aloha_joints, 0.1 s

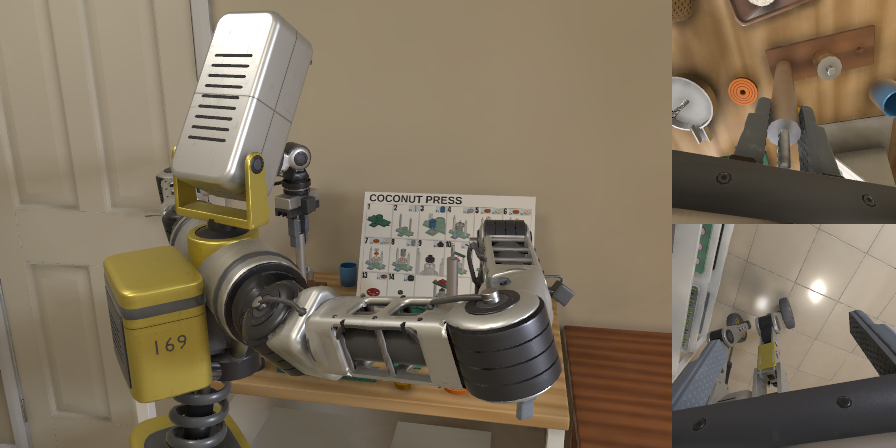R joints 133 69 -122 128 -74 88 -121, 329 -270 214, 0 0 -100, -7 -100 0, 110. L joints 101 84 -95 82 90 -95 -66, 385 549 179, 0 0 -100, 89 45 0, 24. Torso joints 460. Base. Camera -223 -931 720, 41 86 -30, 90 -44 -3
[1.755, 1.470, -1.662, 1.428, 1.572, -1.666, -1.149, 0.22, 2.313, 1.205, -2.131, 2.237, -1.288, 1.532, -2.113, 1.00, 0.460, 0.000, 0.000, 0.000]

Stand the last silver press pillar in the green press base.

[1.766, 1.472, -1.649, 1.432, 1.570, -1.684, -1.147, 0.13, 2.313, 1.207, -2.131, 2.237, -1.288, 1.533, -2.114, 1.00, 0.460, 0.000, 0.000, 0.000]
